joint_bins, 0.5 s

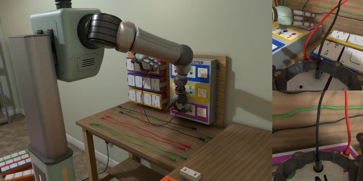R joints 68 24 -94 60 -51 -9 30, 661 -140 82, 24 19 -95, -6 98 18, 1, tips 0 -11 128, 23 78 145, 0 8 130, -23 84 143. L joints 94 37 -102 86 -48 11 55, 658 95 319, 25 -48 -84, 3 87 -49, 0, tips 0 11 128, 23 -88 140, 0 -7 130, -23 -88 140. Torso joints 892. Base. Camera -455 -908 626, 67 69 -28, 70 -71 -6

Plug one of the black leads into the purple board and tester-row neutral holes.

125 137 130 147 128 119 134 0 128 128 128 128 127 128 128 128 128 128 128 128 127 135 130 143 128 120 133 0 128 126 127 128 130 130 128 131 126 128 130 129 128 129 128 128
